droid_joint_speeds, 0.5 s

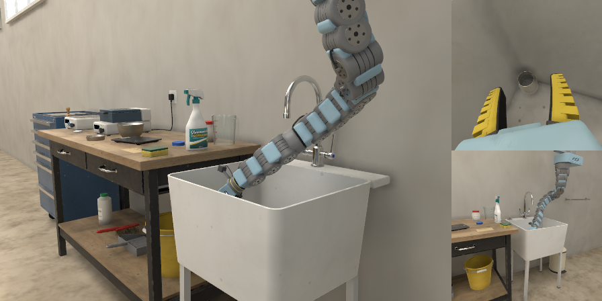R joints -48 -10 30 19 10 -4 -114, 584 -11 185, 70 28 -66, 37 -93 0, 80. Torso joints 360. Base. Camera -343 994 625, 63 -76 -16, -77 -64 -1

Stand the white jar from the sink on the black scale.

[0.02, 0.00, 0.02, 0.01, 0.03, 0.00, -0.01, 0.13, -0.084, 0.000, 0.000, 0.000]
